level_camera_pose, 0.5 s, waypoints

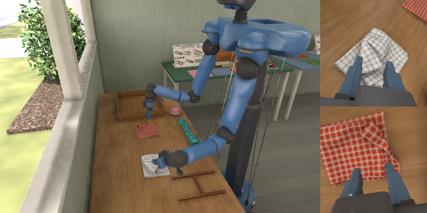R -103 838 1394, -12 99 -12, -22 9 97, 40. L -28 817 904, -46 60 65, 75 -12 65, 36. Base. Camera 929, -1 48 88, 100 2 0
R474710598488599488478509597040 L493704476454560565575488565036 B500500500

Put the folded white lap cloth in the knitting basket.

R474710594490599491478507597040 L492705481454570555565484574036
